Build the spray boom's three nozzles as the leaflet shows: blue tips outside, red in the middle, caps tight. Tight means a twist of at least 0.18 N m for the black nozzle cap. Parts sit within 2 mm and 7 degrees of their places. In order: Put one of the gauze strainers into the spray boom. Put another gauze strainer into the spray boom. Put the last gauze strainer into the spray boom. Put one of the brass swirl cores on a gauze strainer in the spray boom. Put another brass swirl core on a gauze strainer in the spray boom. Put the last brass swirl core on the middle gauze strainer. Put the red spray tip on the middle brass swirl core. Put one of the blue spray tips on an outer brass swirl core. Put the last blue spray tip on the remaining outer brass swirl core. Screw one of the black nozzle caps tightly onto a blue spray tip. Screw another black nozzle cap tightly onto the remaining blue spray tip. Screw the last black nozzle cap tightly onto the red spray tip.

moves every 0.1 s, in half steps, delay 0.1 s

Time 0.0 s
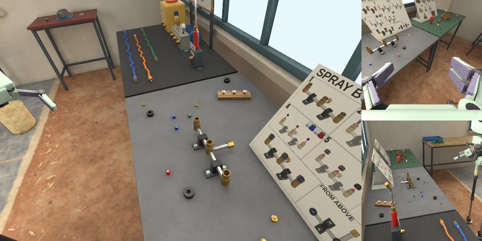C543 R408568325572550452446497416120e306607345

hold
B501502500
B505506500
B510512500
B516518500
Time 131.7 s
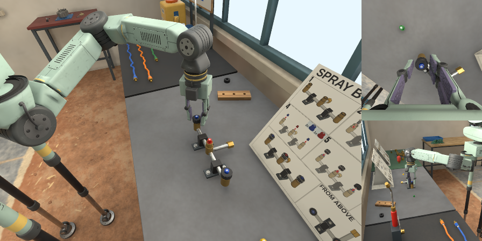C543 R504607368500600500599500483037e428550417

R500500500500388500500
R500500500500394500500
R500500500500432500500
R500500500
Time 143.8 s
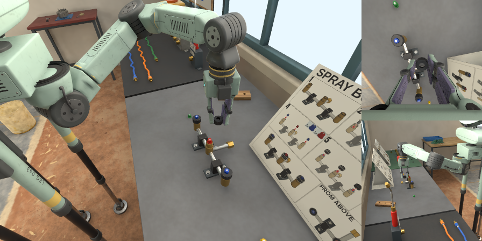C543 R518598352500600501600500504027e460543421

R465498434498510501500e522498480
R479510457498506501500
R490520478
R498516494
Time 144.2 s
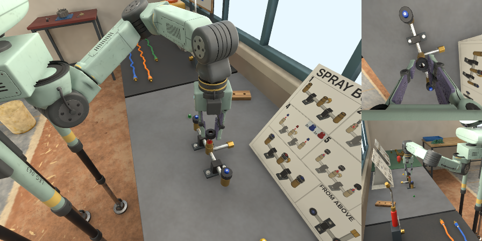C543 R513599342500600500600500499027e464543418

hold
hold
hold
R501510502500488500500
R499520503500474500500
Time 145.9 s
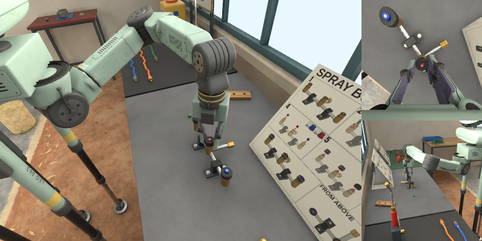C543 R512606342500600500587500452027e466551420

R500502500500614500500e515544504
R500502500500616500500
R500502500500614500500
R500502500500616500500
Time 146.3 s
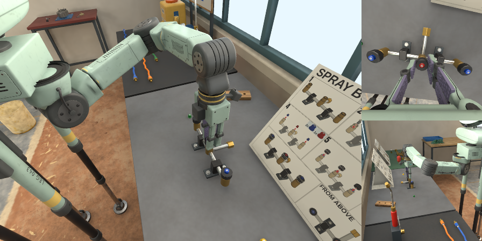C543 R513606342500600500524500403027e469559420

R498502501498616501500e499506503
R498502501498614501500
R498502501500614500500e498498501
R499502503500614500500e498496501
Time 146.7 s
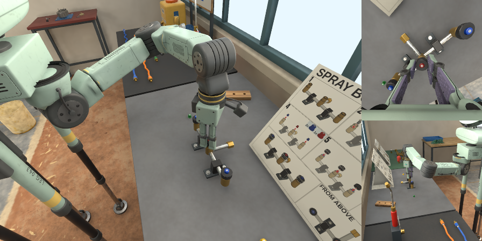C543 R513606342500600500443500418027e469560420

R499502503500614500500
R499502503500612500500e498498501
R499502503500614500500e496496502
R499502503500614500500e500504500
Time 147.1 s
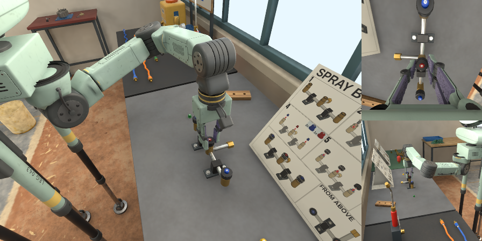C543 R512606342500600499401500487027e469560420

R499502503502614499500e498496501
R500502504502614499500
R500502504500614500500e498496501
R500502504500612500500e497492499
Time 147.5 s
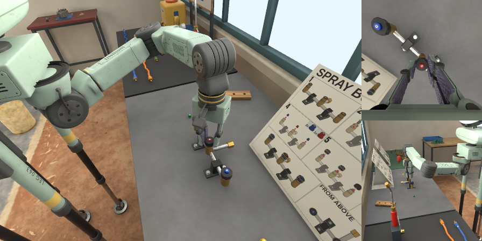C543 R512606342500600499424500565027e469560420

R502502504502614499500
R502502504502614499500e498496501
R502502504500614500500e498496501
R502502504500614500500e499502503
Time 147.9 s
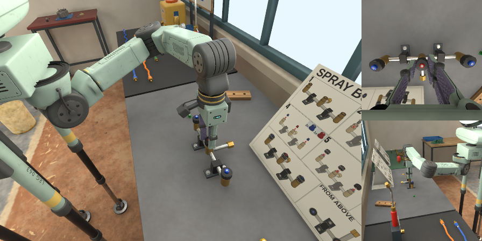C543 R512606342500600500497500600027e469560420

R502502504500612500500e496494502
R502502504499614498500
R502502504499606498500
R503502501500570500500
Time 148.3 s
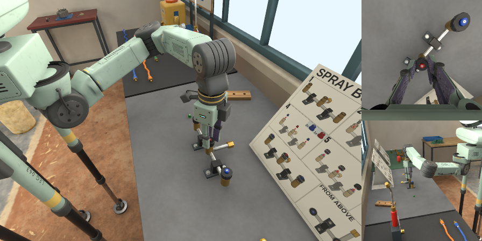C543 R512606342500600500570500571027e470562420

R503502501500526500500
hold
hold
R500500500500500500500
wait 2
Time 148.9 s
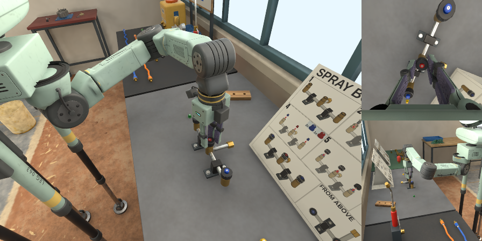C543 R512606342500600500579500562027e470563420

hold
R500502500500492500510
R503502501500476500500
R503502501500442500500
R500500500500408500500
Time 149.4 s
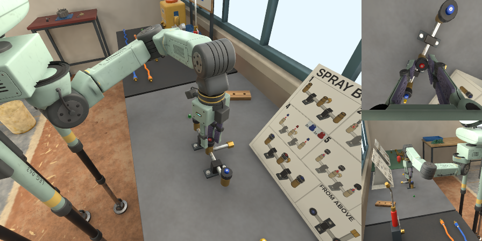C543 R512606342500600500570500571035e470561420

R498500501500390500500
R500500500500390500500
R500500500500388500500
R500498500500388500500
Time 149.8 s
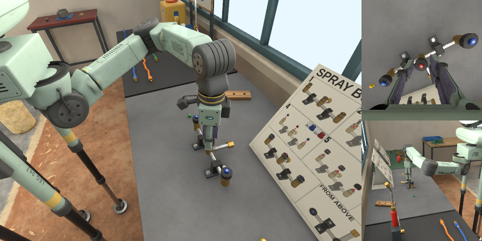C543 R512606342500600500500500600037e468555420

R500498500500388500500
R500500500500388500500e492476497
R500500500500386500500e496490500
R500500500500388500500e501504502
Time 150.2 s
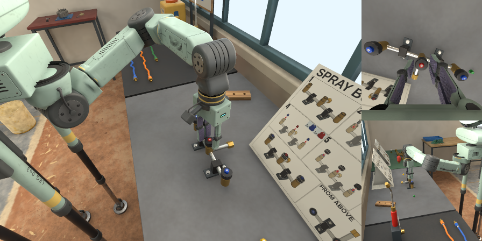C543 R512606342500600500427500569037e466549419

R500500500500388500500e501504502
R500500500500388500500e498498501
R500500500500388500500e500502500
R500500500500386500500
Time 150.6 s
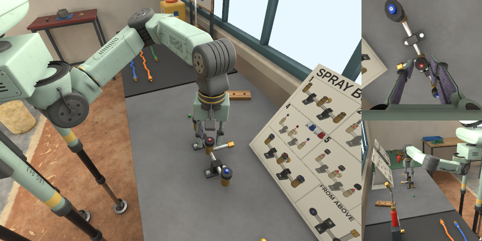C543 R512606342500600500400500494037e466550420

R500500500500386500500e501504502
R500500500500388500500e500502500
R500500500500390500500e501504502
R501500502500386500500e498498501
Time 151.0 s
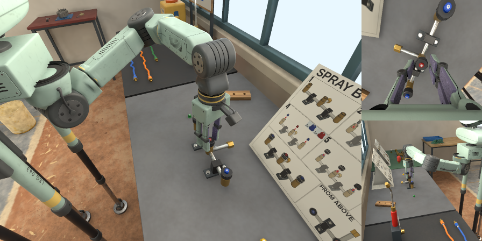C543 R512606342500600500436500423037e466549420

R500500500500388500500e497494499
R500502500500386500500e502504499
R500500500500388500500e502502499
R500500500500388500500e503506501
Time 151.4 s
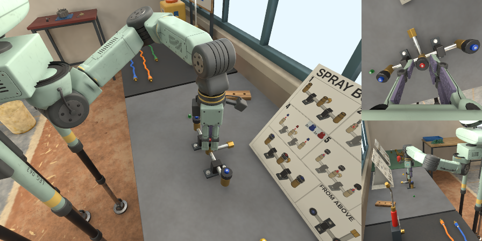C543 R512606342500600500513500401037e466550420

R500500500500386500500e499496498
R499500498500388500500e502504499
R500500500500386500500e499496498
R500500500500388500500
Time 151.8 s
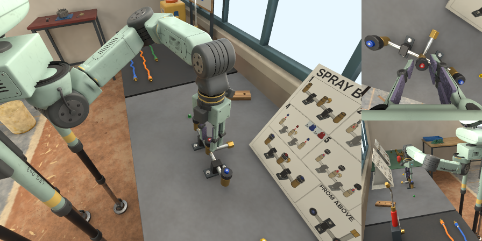C543 R512606342500600500581500442037e466550420

R500500500500390500500e498490496
R500498500500396500500e502502499
R500500500500434500500
R500500500500476500500
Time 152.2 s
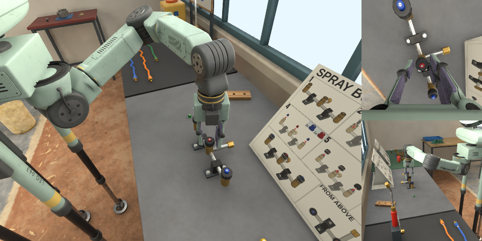C543 R512606342501600500599499514037e465548419

hold
hold
R500500500500508500463
R500500500500522500500
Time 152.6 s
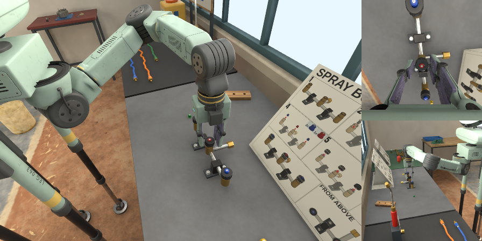C543 R512606342500600500598500518037e465548419

R500500500500556500500
R500500500500592500500
R500500500500610500500
R500500500500614500500e515544504
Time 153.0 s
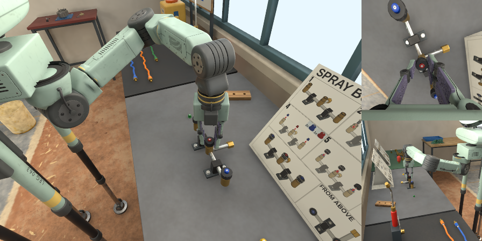C543 R512606342500600500595500469027e467553420

R500500500500612500500
R500500500500614500500
R500500500500612500500
R500500500500612500500e502502499
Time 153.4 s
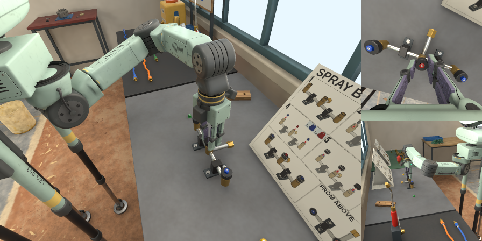C543 R512606342500600500543500410027e469561420

R500500500500612500500
R498500501500612500500e502506499
R498500501500612500500e499496498
R498500501500612500500
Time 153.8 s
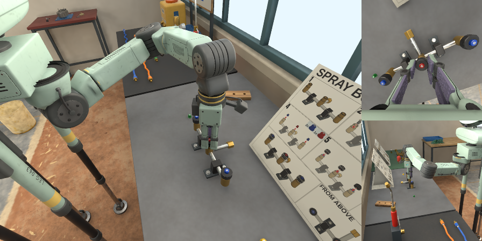C543 R512606342500600500463500407027e469560420

R498500501500612500500e498496501
R498500501500612500500e497490499
R498500501500612500500
R498500501500614500500e498496501
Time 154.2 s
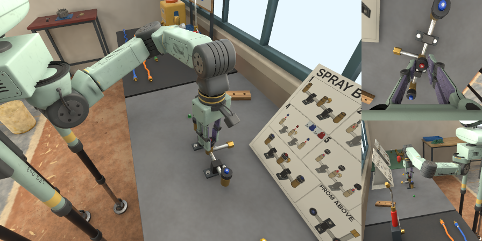C543 R512606342500600500407500463027e470561420

R499500503500614500500
R499500503500614500500e500502500
R499500503500614500500e496488500
R499500503500614500500
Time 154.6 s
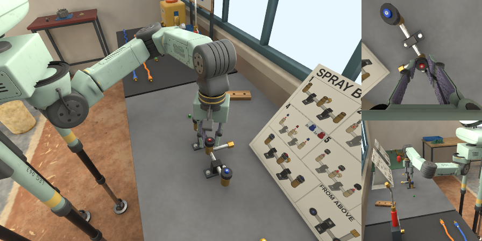C543 R512606342500600500410500544027e469560420

R499500503500612500500e498496501
R501500502500614500500e498496501
R501500502500612500500
R501500502500610500500e501506502
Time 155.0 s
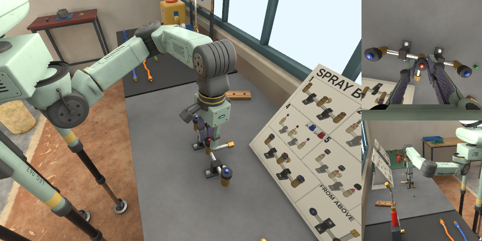C543 R512607342500600500470500595027e470560420

R501500502500614500500e498496501
R501500502500614500500
R501500502500612500500
R501500502500604500500
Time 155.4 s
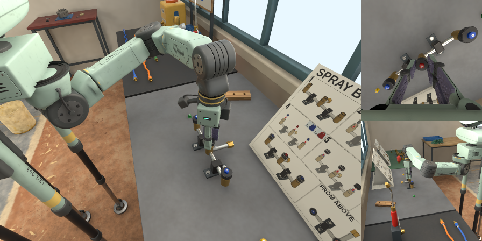C543 R512607342500600501550499587027e470563420

R501500502498568501500
hold
hold
R501500502500500500500
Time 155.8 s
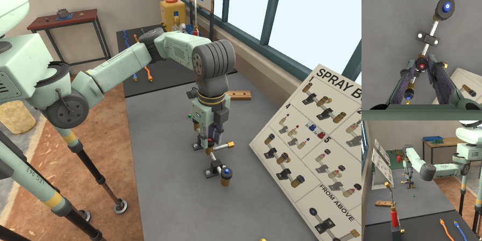C543 R512607342500600500580500560027e471565420

R501500502500498500510
R501500502500492500500
R500500500500478500500
R499500498500442500500
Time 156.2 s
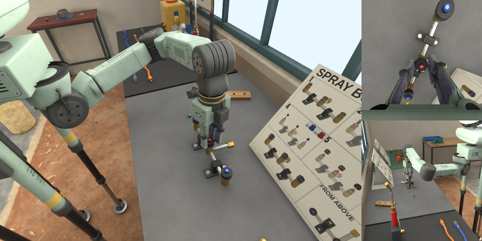C543 R512607343500600500577500563037e471565420

R499500498500408500500
R500500500500390500500
R500500500500390500500e487462501
R501500502500390500500
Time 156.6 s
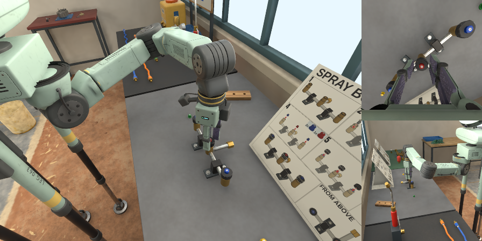C543 R512607342500600501522499597037e469558420

R500500500500390500500
R500498500500388500500
R500498500500386500500
R500500500499386498500e491480500
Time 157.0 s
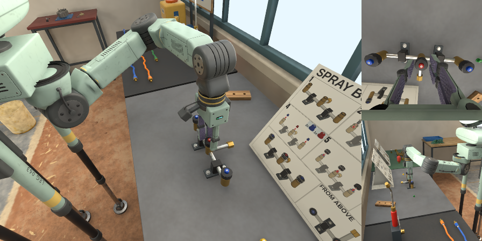C543 R512607342499600501445499584037e467551419

R500500500499386498500e494494502
R500500500500386500500e496496502
R500500500500386500500e500502500
R500500500500390500500
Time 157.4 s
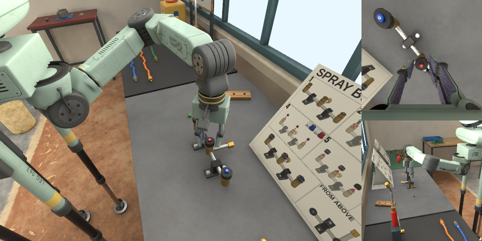C543 R512607342500600500401500516037e466550419

R500500500500388500500e501504502
R500498500500386500500e499500503
R500500500500386500500e501506502
R500500500500388500500e498500501
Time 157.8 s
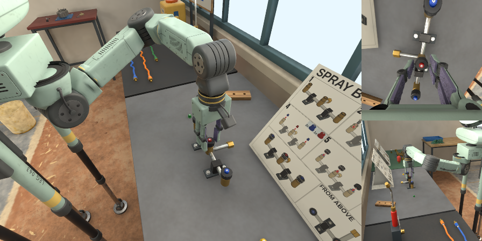C543 R512606342500600500421500438037e466549420

R500500500500390500500e501506502
R500500500500390500500e501502502
R500500500500390500500e498496501
R500500500502386499500e502502499
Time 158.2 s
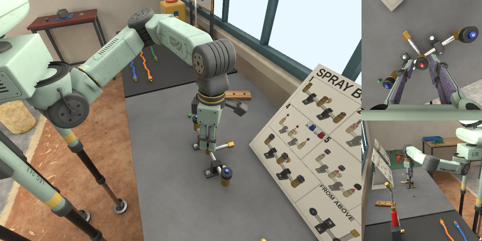C543 R512606342500600499490499401037e466550420

R500500500502386499500
R502500499500386500500e501504502
R500500500500388500500e501502502
R500502500500388500500e503506501
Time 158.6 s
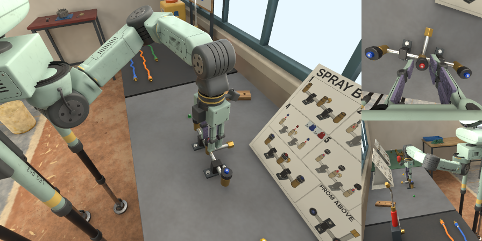C543 R512606342500600500566500425037e466550420

R500500500500388500500e498498501
R500500500500386500500
R500500500500396500500e489470494
R500500500500430500500
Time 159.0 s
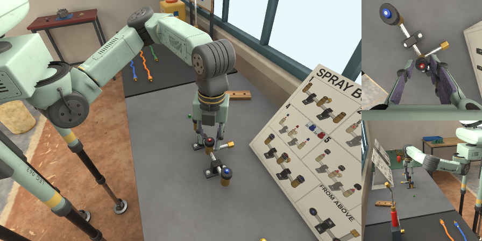C543 R512607342500600500600500496037e465546419

hold
hold
hold
R500498500500508500463
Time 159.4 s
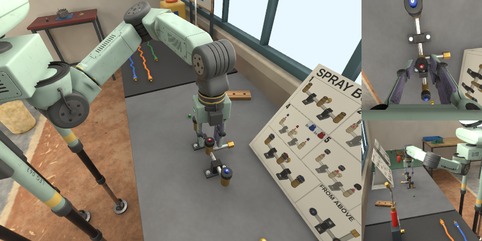C543 R512607342500600500599500517037e464545419

R500500500500522500500
R500500500500556500500
R500500500500590500500
R500500500500610500500
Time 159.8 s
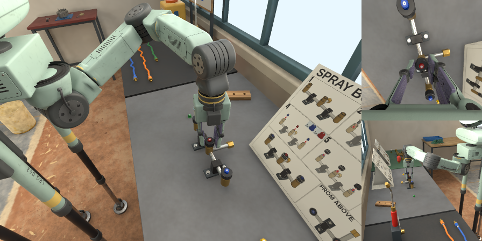C543 R512607342500600500599500488028e465549420

R500500500500612500500e516544506
R499500498500614500500
R499500498500614500500
R498500501500612500500
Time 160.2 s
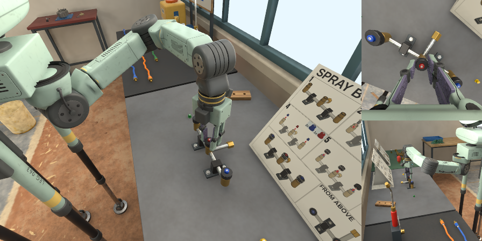C543 R513607342500600500559500420027e469557420

R498500501500612500500
R498500501500610500500e501508502
R498500501500612500500
R498500501500612500500e499504503
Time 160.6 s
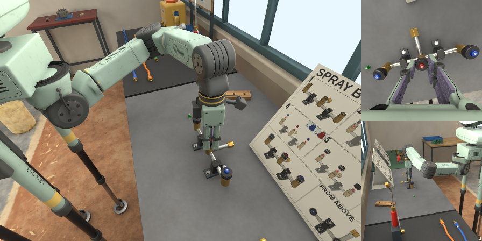C543 R513607342500600500483500402027e470561420

R498500501501614502500e496490502
R498500501501612502500
R499500503500610500500e498496501
R499500503500612500500e496494502
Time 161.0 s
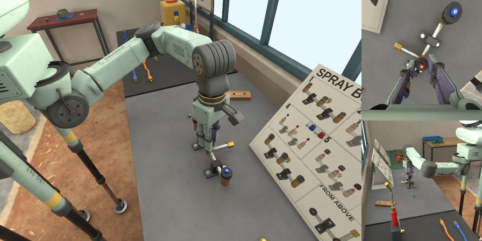C543 R512607342500600500416500445027e470561420

R499500503500614500500
R499500503500614500500e500502500
R499500503500612500500e497490499
R499500503502610499500
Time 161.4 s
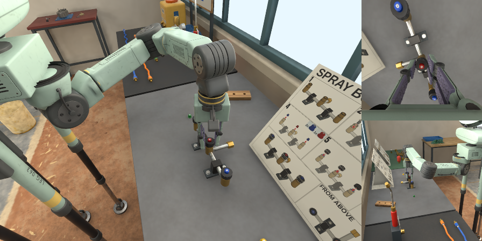C543 R512607342500600499403500524027e469560420

R501500502502612499500e499492498
R501500502500614500500
R501500502500612500500e500500500
R501500502500610500500e497490499
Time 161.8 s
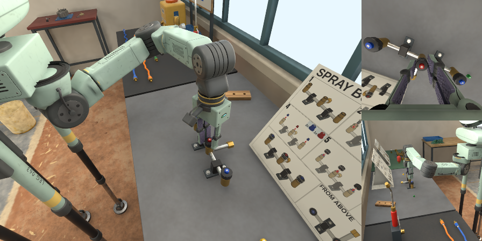C543 R512607342500600500451500587027e470561420

R501500502500614500500
R501500502500612500500e503510501
R503500501500612500500e498494501
R503500501500610500500
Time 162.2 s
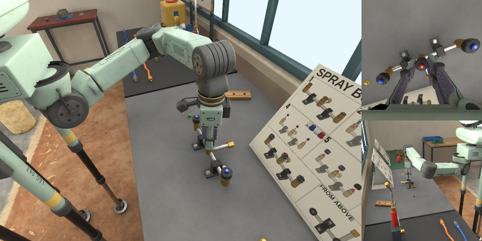C543 R512607342500600500531500595027e470560420

R503500501500604500500
R502500499500568500500
R500500500500526500500
hold
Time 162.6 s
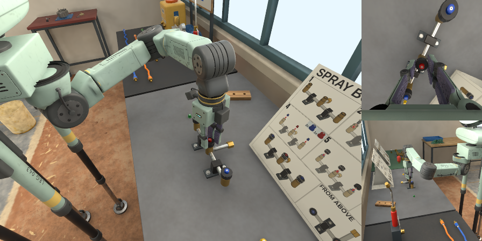C543 R512607342500600500579500562027e471563420

hold
R502500499500492500510
R502500499500478500500
R502500499500444500500
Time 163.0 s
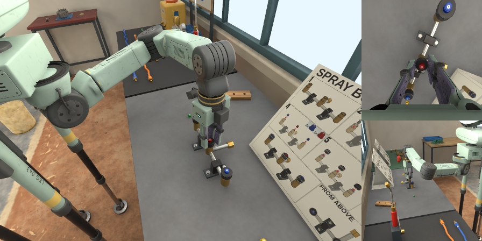C543 R512607342500600500577500564029e470563420

R500500500500412500500e488470503
R498500501500398500500
R498500501500396500500
R500500500500394500500
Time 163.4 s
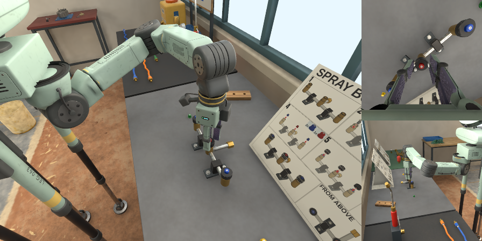C543 R512607342500600500525500597037e468556420

R500500500500394500500
R500498500500394500500
R500498500500392500500
R500500500500396500500e496490500
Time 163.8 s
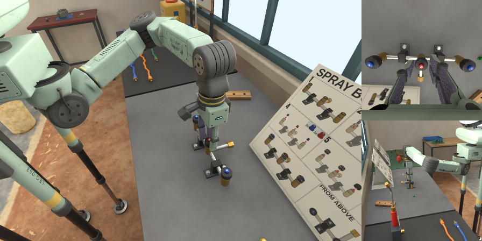C543 R512607342499600500450499587038e466549419

R500500500499396498500e498498501
R500500500500394500500e503512503
R500500500500394500500
R502500499500392500500e501504502
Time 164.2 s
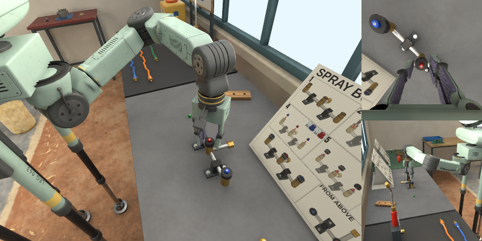C543 R512607342499600500404500528038e466550420

R501500502500394500500e501504502
R500500500500396500500
R500500500500400500500e500502500
R500500500500436500500e505518502
